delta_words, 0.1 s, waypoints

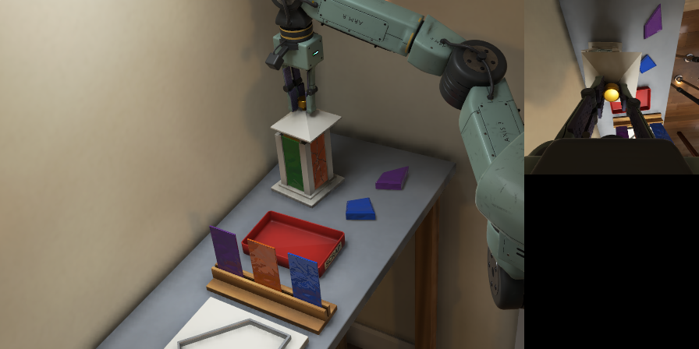R -8 753 1275, 0 100 1, 75 1 -66, 24. Base. Camera 988, -7 59 81, 99 12 0

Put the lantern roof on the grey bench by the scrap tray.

R right 12 up 1 near 26 cw 1 close 24 B500500500
